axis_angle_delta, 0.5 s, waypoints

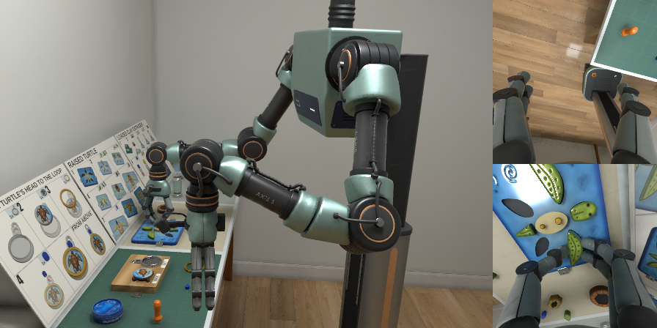R 526 -347 33, 0 0 -100, 89 -45 0, 16, tips 0 -17 145, 12 17 146, -12 17 146. L 409 344 187, 0 0 -100, 0 -100 0, 126, tips 0 75 145, 12 -74 147, -12 -74 147. Base. Camera 445 1086 615, -15 -96 -26, -99 14 4

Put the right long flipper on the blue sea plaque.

right position: 0.0 0.1 -0.7; gripper: 0.2; thumb: 0.0 0.8 -0.3; index: 0.0 -0.6 -0.2; middle: 0.0 -0.7 -0.2
left position: 0.0 0.0 0.0
base: 0.0 0.0 0.0
